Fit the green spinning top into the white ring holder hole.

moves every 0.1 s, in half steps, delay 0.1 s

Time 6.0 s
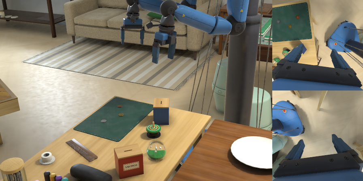C525 R486643710493599489402490481094e564604741 L522638626487599501571509570094e603605641

L490494455504480507460
L488492439505472511460
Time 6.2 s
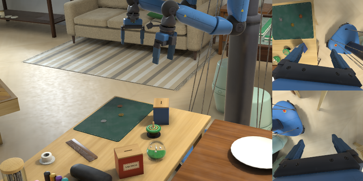C525 R486643710493599489402491481094e564604741 L521637622485599501567510574084e603605641

L489490428506468515467
L490488424506466515500
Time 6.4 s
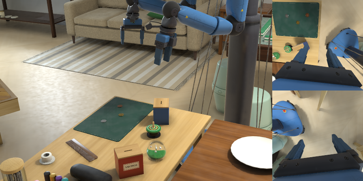C525 R486643710493599489402491481094e564604741 L519637615480598501557511581056e603605640

L490488422504466515500
L488490423504466515500
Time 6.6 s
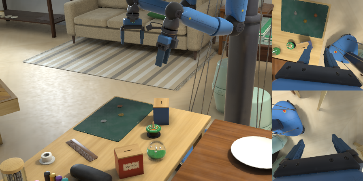C525 R486643710493599489402491481094e564604741 L518635606474597501545511589044e602604639

L488490425506466515500
L488488425504466514500
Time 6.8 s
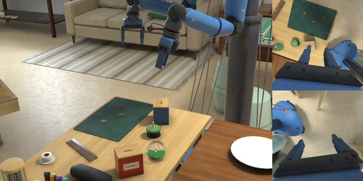C525 R486643710493599489402490481094e564604741 L517634598469595499532512594044e600604638

L488488423504466514500
L488490423506466515500
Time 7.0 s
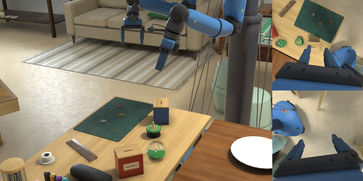C525 R486643710493599489402491481094e564604741 L515633589464593496519511597044e598604636

L490488422506466515500
L490488422504466515500
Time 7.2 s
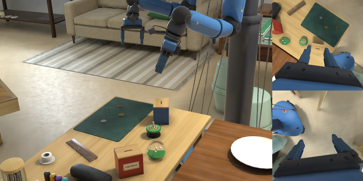C525 R486643710493599489402491481094e564604741 L514632580459591494506509599044e596604633

L488490423504466515500
L490488424504466514500
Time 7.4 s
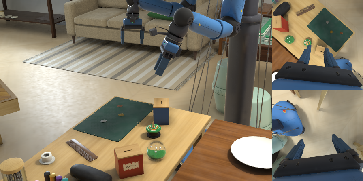C525 R486643710493599489402491481094e564604741 L512631572455589490492507599044e595603630

L491488426504468514500
L490490432504472514500
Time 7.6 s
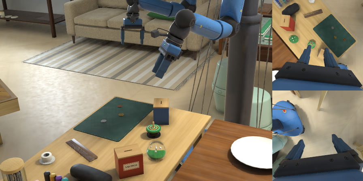C525 R486643710493599489402491481094e564604741 L511629563452587486479504598044e593602627

L494492448503478510500
L498494468502484506500
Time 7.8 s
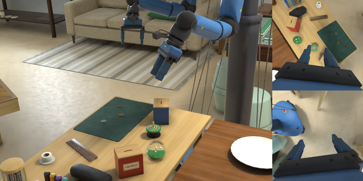C525 R486643710493599489402491481094e564604741 L510629556450585483469501595044e591601624

L498496484501492504500
hold
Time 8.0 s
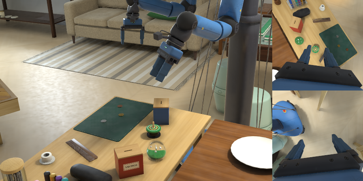C525 R486643710493599489402491481094e564604741 L510628553449584481464500593044e590601623

hold
hold
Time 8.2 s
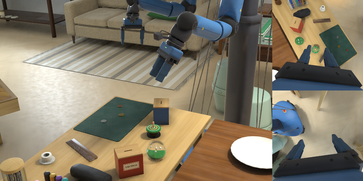C525 R486643710493599489402491481094e564604741 L510628553449584481464500593044e590601622

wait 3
L501500502
hold
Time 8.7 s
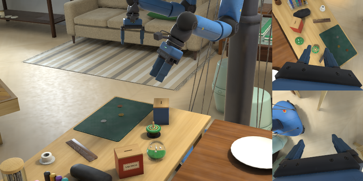C525 R486643710493599489402491481094e564604741 L510628553449584481464500593044e590601622

hold
hold
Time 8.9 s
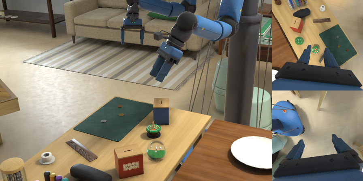C525 R486643710493599489402491481094e564604741 L510628553449584481464500593044e590601623

R500502500 L500502500
R500512500e500512500 L500512500e499512498
R500526500e500528500 L500526500e499528498
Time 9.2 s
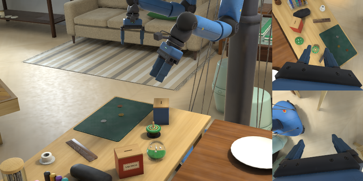C525 R486644710493599489402490481094e564604741 L510629553449584481464500593044e590601623

R500536500e500540500 L500536500e500538500
R500546500e502542501 L500546500e500542500
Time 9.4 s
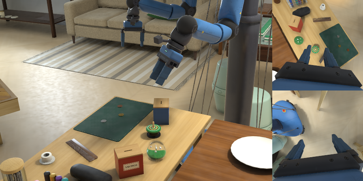C525 R486647710493599489402491481094e564607741 L510633553449584481464500593044e590604623

R500552500e502542501 L500552500e501542502
R502546499e502540501 L500546500e501540502
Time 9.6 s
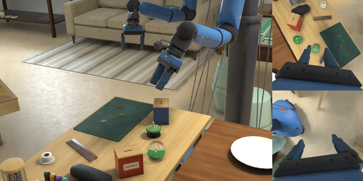C525 R486653710493599489402491481094e564612741 L510638553449584481464500593044e590609623

R502540499e500540500 L500538500e500540500
R501538502e500540500 L500538500e500540500
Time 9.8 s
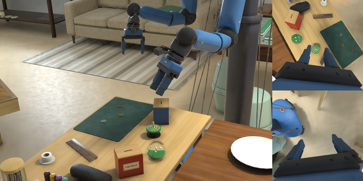C525 R486658710493599489402491481094e564616741 L510643553449584481464500593044e591613623

R501538502e500540500 L500538500e500540500
R500538500e500540500 L500538500e500540500
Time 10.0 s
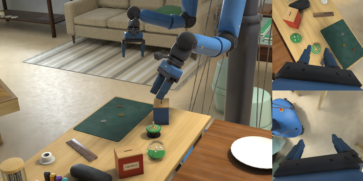C525 R486663710493599489402491481094e564621741 L510648553449584481464500593044e591618623

R500540500e500540500 L500540500e500540500
R500536500e500540500 L500536500e500540500
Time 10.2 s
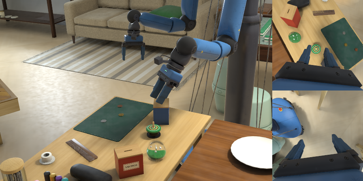C525 R486667710493599489402491481094e564625741 L510652553449584481464500593044e591622623

R500536500e500540500 L500536500e500540500
R500538500e500540500 L500538500e500540500
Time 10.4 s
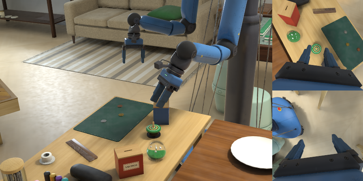C525 R486671710493599489402491481094e564630741 L510656553449584481464500593044e591627623

R500536500e498540501 L500536500e500540500
R500526500e498538499 L500526500e498538499
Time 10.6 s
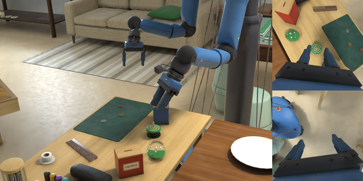C525 R486676710493599489402491481094e564634741 L510661553449584481464500593044e591631623

R500512500e498522499 L500512500e498522499
hold
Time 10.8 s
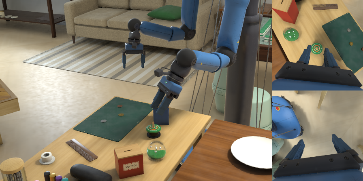C525 R486678710493599489402491481094e564639741 L510663553449584481464500593044e590635623

hold
hold
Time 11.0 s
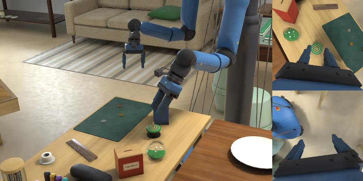C525 R486678710493599489402491481094e564640741 L509663553449584481464500593044e590636622

hold
L498514501500500500484
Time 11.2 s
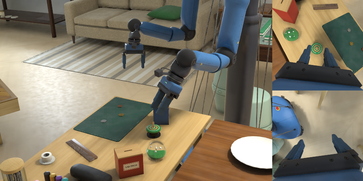C525 R486678710493599489402491481094e564639741 L510663553449584481464500593044e590636622

L494528500
L489540499
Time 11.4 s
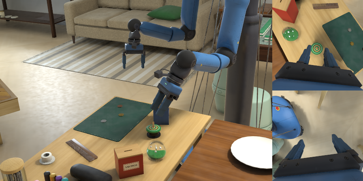C525 R486678710493599489402491481094e564639741 L509665553449584481464500593043e590636623

L489546499
L491542498
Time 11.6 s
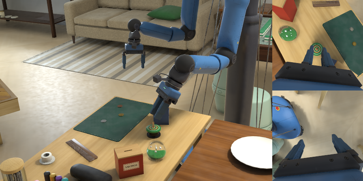C525 R486678710493599489402491481094e564639741 L508670553449584481464500593028e590636623

L491532498
L491522498
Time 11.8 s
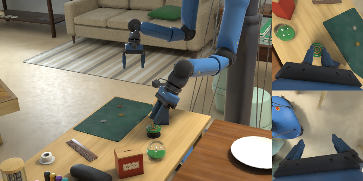C525 R486678710493599489402491481094e564639741 L507674553449584481464500593028e590636623

L493518498500500500472
L496512499
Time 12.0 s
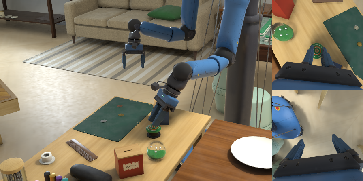C525 R486678710493599489402491481094e564639741 L506677552449584481464500593028e590636623

hold
L500500500
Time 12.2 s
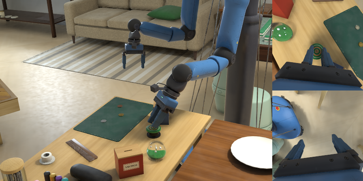C525 R486678710493599489402491481094e564639741 L505678552449584481465500593028e589636622

hold
hold
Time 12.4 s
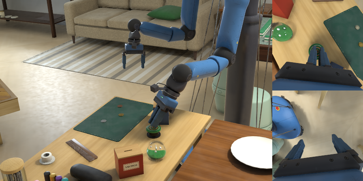C525 R486678710493599489402491481094e564639741 L505678552449584481464500593007e589636622

hold
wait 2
L500488500
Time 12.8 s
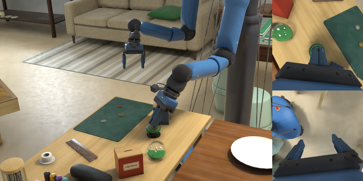C525 R486678710493599489402491481094e564639741 L505678552449584481464500593006e589636622

L500474500
L500460500
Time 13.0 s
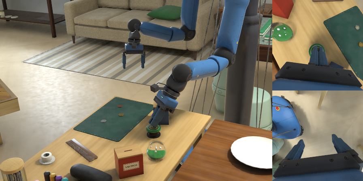C525 R486678710493599489402491481094e564639741 L505677552449584481464500593006e589636622

L498454499
L484450494
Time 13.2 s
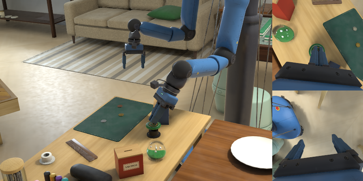C525 R486678710493599489402491481094e564639741 L505673552449584481464500593006e589636622

L468452490
L468466488
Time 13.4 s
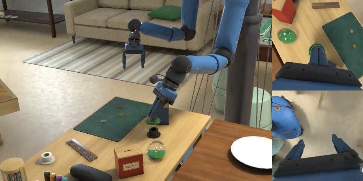C525 R486678710493599489402491481094e564639741 L504667552449584481464500593006e587635620

L475482490
L486492495
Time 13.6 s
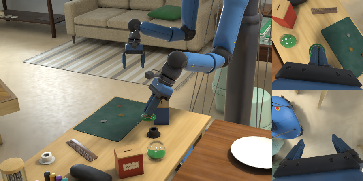C525 R486678710493599489402491481094e564639741 L500663550449584481465500593006e584633618

hold
hold
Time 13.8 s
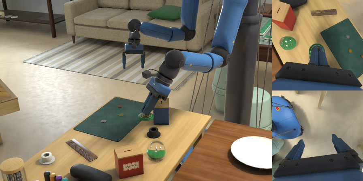C525 R486678710493599489402491481094e564639741 L498662550449584481464500593006e583633617

hold
L500500500
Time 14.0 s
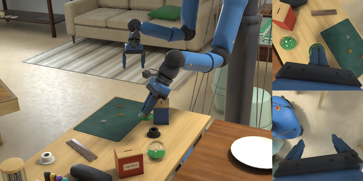C525 R486678710493599489402491481094e564639741 L498662550449584481464500593006e583633617

B503499499
B507499498
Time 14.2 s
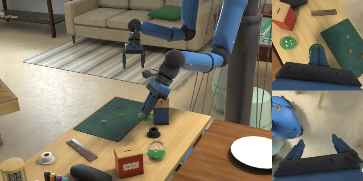C525 R486678710493599489402491481094e564639741 L498662550449584481465500593006e583633617

B511498497
B516497495
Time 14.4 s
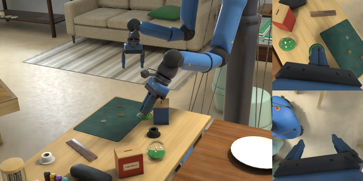C525 R484678710492599489402490481094e563639741 L496662550448584481465500594006e581633617

B520497494
B524497493
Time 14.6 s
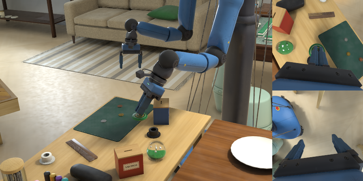C525 R480678711492599489402490482094e560639741 L491662550448584481466500594006e577633616

B527496492
B531495491
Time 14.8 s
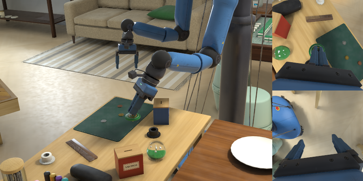C525 R475678711492599489402490483094e555639740 L484662550448584482467500594006e571633615

B533495490
B535494489
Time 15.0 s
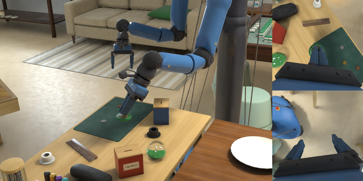C525 R468678711492599489402490485094e549639739 L475662551448584483468500595006e563633615

B536494489
B537494489
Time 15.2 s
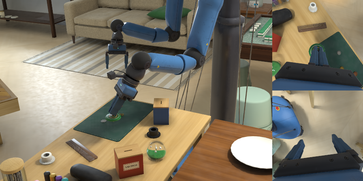C525 R460678712492599489401491486094e542639739 L464662551448584484470500595006e554633614

B538494489
B538494489
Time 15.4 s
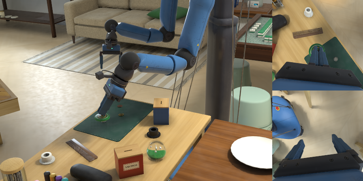C525 R452678713492599489401491488094e534639738 L453662552447584485471500596006e545633613

B536495489
B534495490
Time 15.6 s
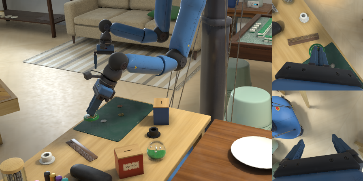C525 R444678714492599490401491490094e526639738 L442662553447584485473500596006e535633612

B533495491
B531495491
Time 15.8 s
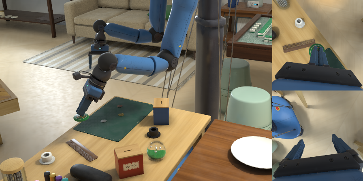C525 R437678715492599490401491491094e519639738 L433663554447584486474500597006e526633612

B527495491
B524496493
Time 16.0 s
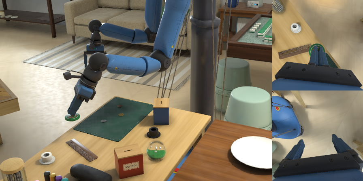C525 R431678716491599490401491493094e513639737 L424662555447584487476500597006e517633612

B520497495
B516498495
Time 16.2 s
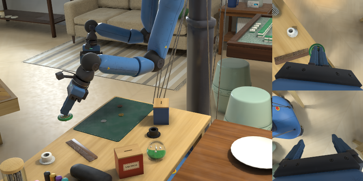C525 R425678717491599490401491493094e508639738 L417662556447584487477500597006e511633612

B511498496
B506499498
